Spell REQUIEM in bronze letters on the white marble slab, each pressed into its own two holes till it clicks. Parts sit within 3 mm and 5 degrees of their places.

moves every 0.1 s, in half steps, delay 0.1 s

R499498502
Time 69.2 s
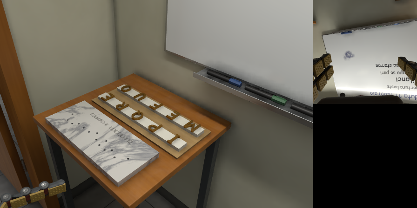C534 R475590306586507551449490586132e425482257

R502500508498498499500
R507502519497492501500
R515508533493484503500
R521514549489478503500
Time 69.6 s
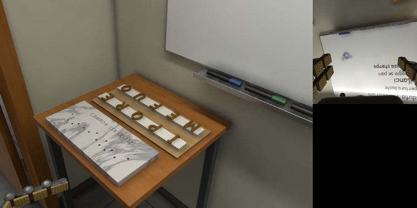C534 R476591308583508555446491584132e427482259

R524518567486470503500
R525522584485464505500
R522522596484460507500
R515522604486456508500
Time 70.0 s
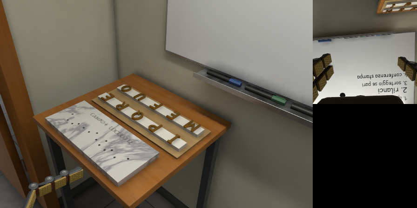C534 R482596326565518573426497567132e440480273

R507520606486456508500
R500520606486456508500
R490520607485456509500
R482520604485454509500
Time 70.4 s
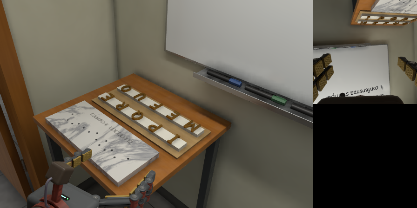C534 R484601346541528587410498543132e449478286

R474518602485454509500
R466518599484454511500
R460520598481454512500
R453520593479454511500
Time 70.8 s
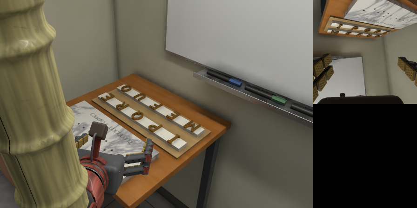C534 R478606371503542591401492507132e457475311

R446520589476452508500
R441522586471452508500
R439526582467452508500
R437526578462450504500
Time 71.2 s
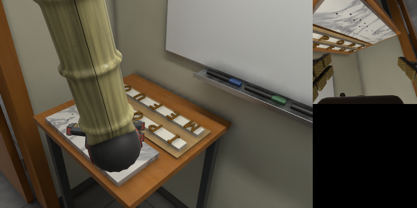C534 R467612390470558576405483475132e457472334

R439526575458450500500
R444526571455452493500
R452524569453454485500
R464520572454458476500
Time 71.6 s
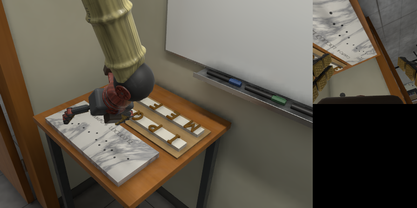C534 R455619407451579538418473450132e450469360

R475514581457462466500
R485506592464466459500
R492494599474472455500
R495488598484480457500
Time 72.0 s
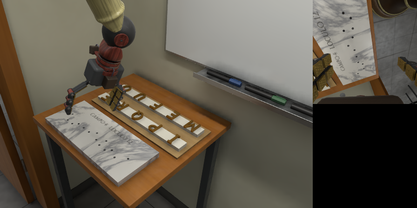C534 R452621423466594506425477438132e438467378

R495484591493484462500
R492482577499488468500
R493482564502492475500
R493484550504494482500
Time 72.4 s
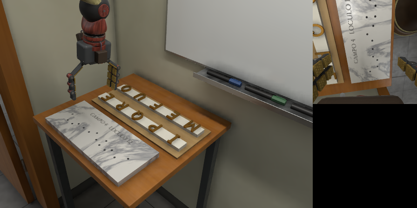C534 R451618444493600498428494431132e421464392

R495488537503494488500
R497490524503496492500
R500494512
R501496503501500498500
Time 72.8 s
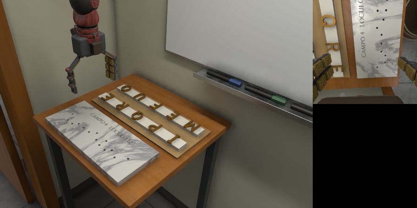C534 R450616450500600500430499429132e417464394

R499496497
hold
hold
hold
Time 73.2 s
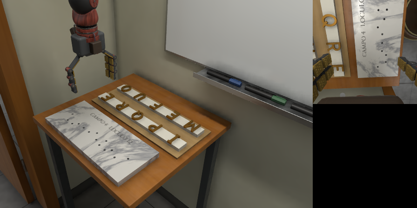C534 R450616450500600500430500429132e417464394

hold
R501496494
R501494494
hold
hold
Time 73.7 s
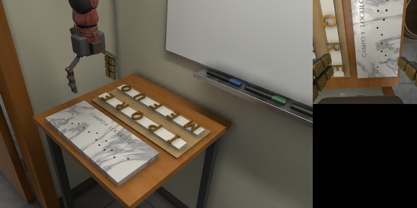C534 R450616450500600500430500429132e417464394

hold
R508500505500500500460
R515504514500500500460
R525510525500500500460
R535514534
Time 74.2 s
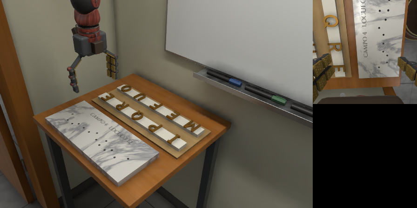C534 R452617452500600499430499429131e419467396

R545524545502500501460
R552534552503500499460
R554544550501500498460
R547550546501500498460
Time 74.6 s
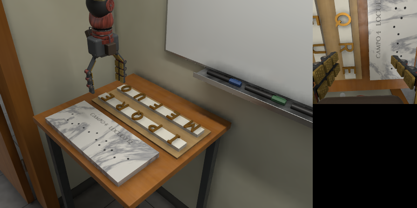C534 R460622461499600499430499429106e423475401

R535554534501500498466
R525552525
R513546513
R507538504
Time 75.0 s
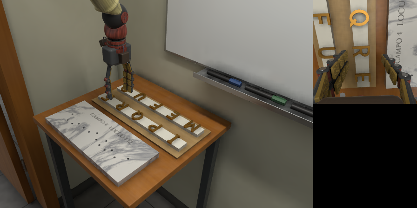C534 R469635470500600499430499429064e429492408

R503526499
R502516501
R500506500
hold
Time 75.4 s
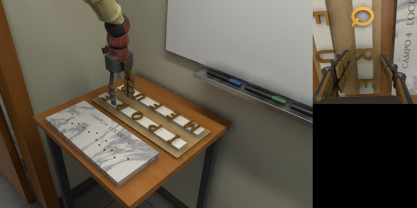C534 R470641470500600499430500429062e430495409

hold
hold
hold
R502506497502498501500
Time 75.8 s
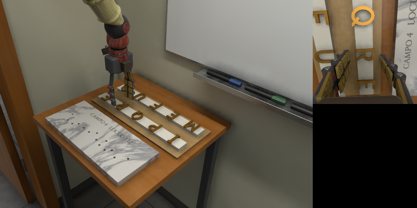C534 R470641470500600500430500429062e430495409

R502514497
R500518496
R499516497
R499512497
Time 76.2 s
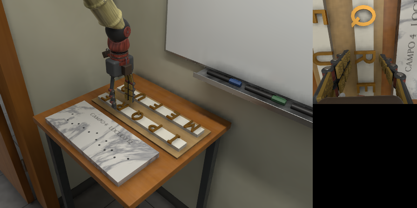C534 R470645470500600500430500428063e431497409

R499508497500500500473
R499502497
R499500497
hold
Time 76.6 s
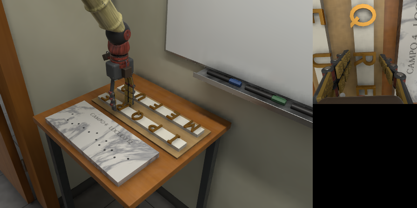C534 R470647470500600500430500428063e431499410

hold
hold
hold
hold
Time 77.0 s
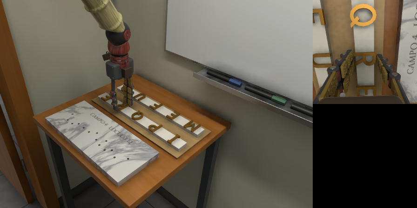C534 R470647470500600500430500428049e431499410

hold
hold
hold
R498496499
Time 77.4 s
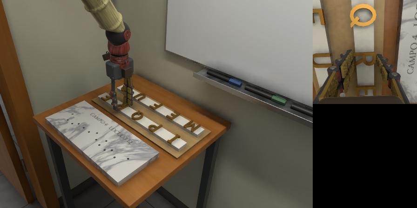C534 R470647470500600500430500428049e431499410

hold
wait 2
R499486497
R499476497
R493464496
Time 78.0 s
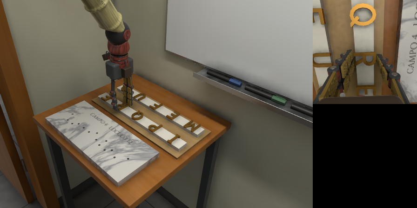C534 R470646470500600500430500428049e431498409

R485460490500496500500
R466456486500478500500
R449460480499456502500
R444470477499428502500
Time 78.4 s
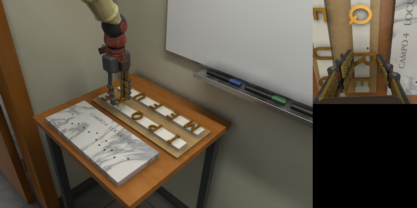C534 R465638468500600500439500421049e427488407

R448480477499408502500
R455488481499400502500
R461490483499398502500
R465492485499398502500
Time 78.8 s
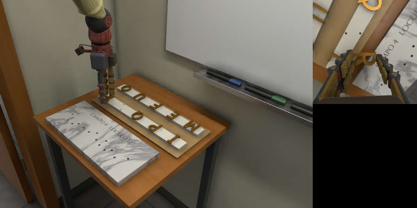C534 R455635465500600500492500400049e422484406

R464494482499398502500
R466494486502398501500
R467496484502398501500
R467496484500398500500
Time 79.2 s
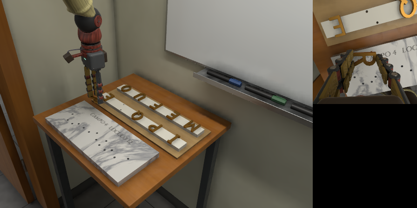C534 R447634462500600500563500422049e418480406

R466496483499398502500
R465498485499398502500
R466500483500398500500
R462502481500400500500
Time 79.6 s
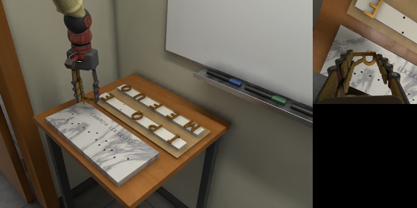C534 R439634459500600499600500496049e413477405

R460502482502404501500
R456506480501414503500
R453512480499428502500
R458516483500454500500
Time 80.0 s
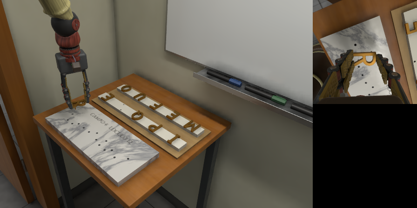C534 R430636455500600500581500559049e409476406

R466520486502476501500
R478520486
R491516492
R498506496500500500500
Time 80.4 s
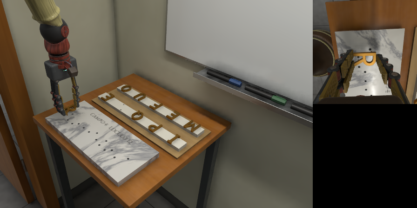C534 R424641453500600500570500571049e407478407

hold
hold
hold
R502500497500498500500
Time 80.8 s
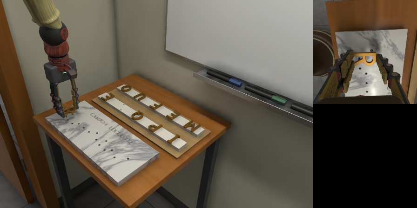C534 R423642453500600500570500571049e407479408

R504504498
R504506498500498500500
R502506497
R500508496
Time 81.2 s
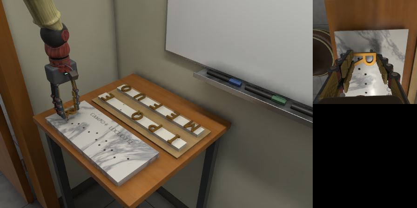C534 R424644453500600499569500572049e407480408

R499508497
R501506498
R501506498
R501508498
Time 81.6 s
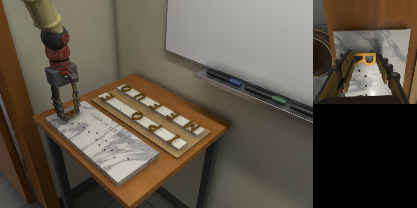C534 R424646453500600500569500572049e408482409

R499506497
R499502497
hold
hold
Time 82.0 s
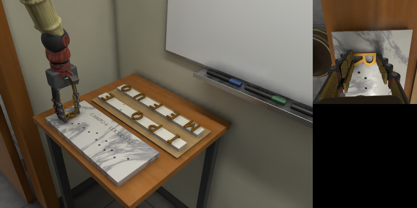C534 R424647453500600500569500572049e408483410

R502498497500500500510
R502498497500500500508
hold
hold
hold
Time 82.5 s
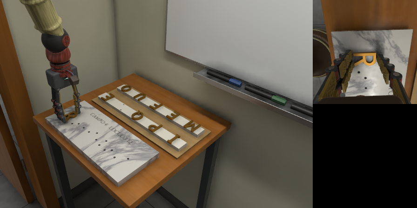C534 R424647453500600500569500572057e408483410

R499496497
hold
R499492497
R501488498
R501484498
R501486498
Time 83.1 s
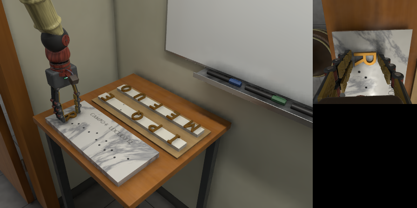C534 R424646453500600500569500572057e408482410

R501488498
hold
hold
R501498498500500500481
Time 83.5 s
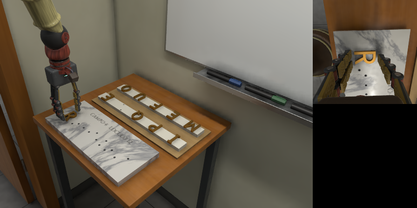C534 R424645453500600500569500572057e407481409

Re508500514
hold
R499496497
hold
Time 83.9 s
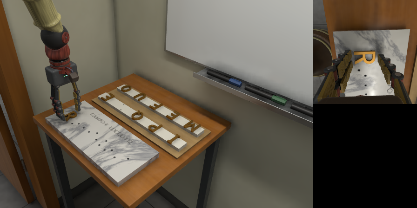C534 R424645453500600499569500572056e408481410

hold
hold
hold
hold
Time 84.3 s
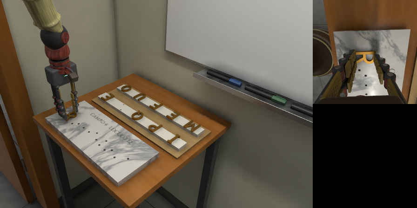C534 R424645453500600499569500572038e407481410

R501500498
R501504498
R501508498
R501508498
R500512496
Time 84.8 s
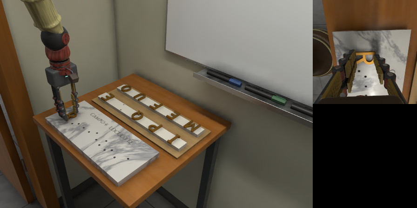C534 R424646453500600499569500572038e408482410

R500516496
R500520496
R500524496
R501498498
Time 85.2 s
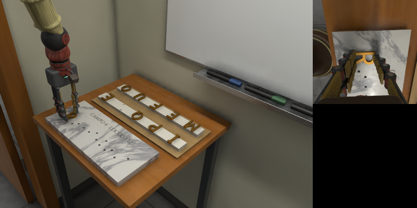C534 R424646453500600500569500572039e408483411

hold
hold
hold
hold
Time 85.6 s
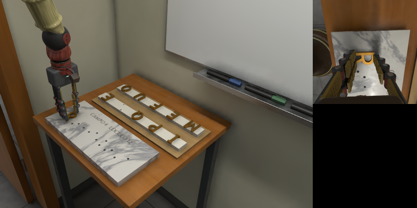C534 R424646454500600499569501572038e408482410

hold
R500488493
R500476496
R509462508
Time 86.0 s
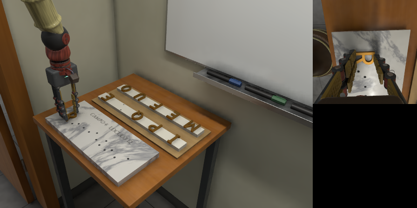C534 R424646453500600499569500572038e408482410

R521456520500500500524
R538460538
R552468556
R563480568
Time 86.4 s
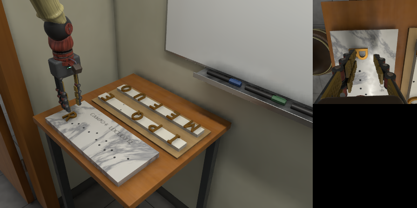C534 R428638457500600500569500572038e408478408

R567490570500502500500
R565496569
R558500565
R550506555
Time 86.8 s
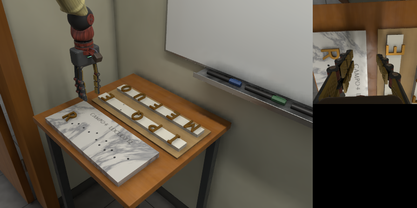C534 R442636473500600499570501572055e415485411

R546510548
R537516535
R526518526
R515516514
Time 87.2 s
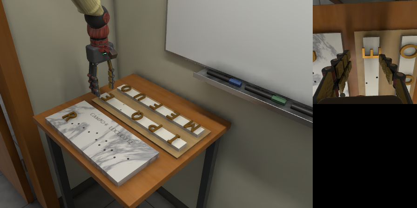C534 R452638483500600499570501572062e419495415

R507510507
R503506499
hold
hold
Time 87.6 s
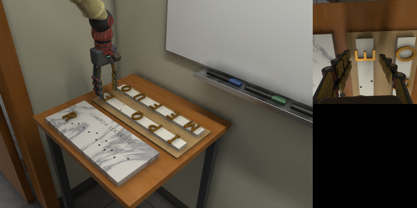C534 R454642486500600499570501572062e420500417

hold
R500504496502500501500
R502510497
R502516497
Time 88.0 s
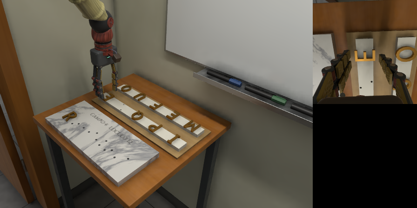C534 R454643486500600500570500572062e421501417

R501514498
R500512496
R499506497501500498473
R499502497
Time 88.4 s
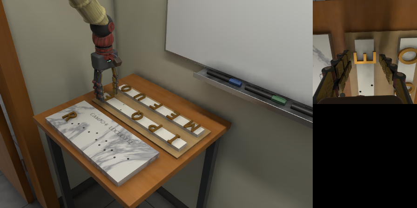C534 R454646486500600500570500572062e421503417

R499500497
hold
hold
hold
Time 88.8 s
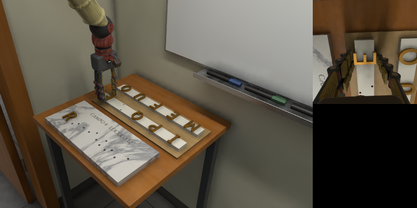C534 R454647486500600500570500572049e421503417

hold
hold
R502486497
R500476496
